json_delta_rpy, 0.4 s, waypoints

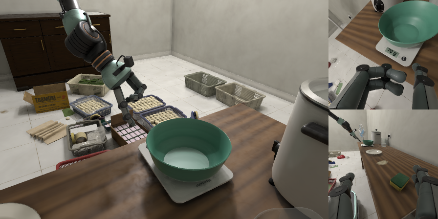R 379 -351 153, 42 89 -20, 91 -41 12, 126, tips 0 -75 146, 12 74 147, -12 74 147. L 368 647 114, 48 49 -73, 47 -84 -26, 36, tips 0 75 145, 12 22 97, -12 22 97. Camera 856 384 402, -72 49 -48, 55 83 2

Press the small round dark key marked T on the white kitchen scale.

{"right": {"position": {"x": -0.1, "y": -0.1, "z": 0.0}}, "left": {"position": {"x": 23.0, "y": 26.3, "z": -26.9}, "rotation": {"roll": 0.0, "pitch": 0.0, "yaw": 0.1}, "thumb": {"thumb_x": 0.0, "thumb_y": -0.1, "thumb_z": 0.0}, "index": {"index_x": 0.0, "index_y": 0.0, "index_z": 0.5}, "middle": {"middle_x": 0.0, "middle_y": 0.0, "middle_z": 0.5}}}
